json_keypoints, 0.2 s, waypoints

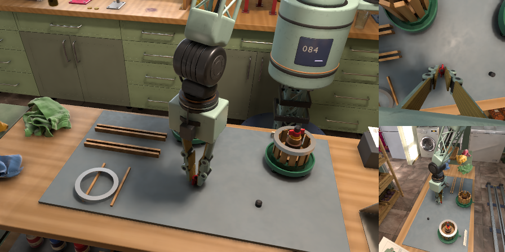R 771 -368 40, 0 0 -100, 34 94 0, 21. Camera 1368 -293 687, -77 -12 -62, -17 99 1
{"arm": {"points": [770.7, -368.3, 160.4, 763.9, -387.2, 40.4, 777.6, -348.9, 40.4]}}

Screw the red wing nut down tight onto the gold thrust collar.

{"arm": {"points": [767.3, -368.9, 185.5, 762.1, -383.3, 65.4, 772.6, -354.0, 65.5]}}
